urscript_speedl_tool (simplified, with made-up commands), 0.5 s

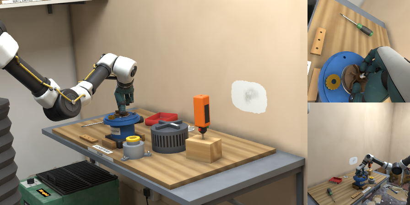R -161 500 1947, 0 100 0, -20 0 98, 16, tips 17 25 107, 17 68 107, 6 43 74, -10 40 66, -21 39 59. Base. Camera 640, -2 23 97, 100 7 0

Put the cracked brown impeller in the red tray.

speedl(in_tool([-0.001, -0.001, 0.004, 0.00, 0.00, 0.01]), a=5)
rq_move(225)
set_thumb([0.001, 0.002, 0.000])
set_index([0.002, -0.013, 0.001])
set_middle([0.000, 0.000, 0.000])
set_ring([0.000, 0.000, 0.000])
set_little([0.000, 0.000, 0.000])
set_base([0.000, 0.000, 0.000])
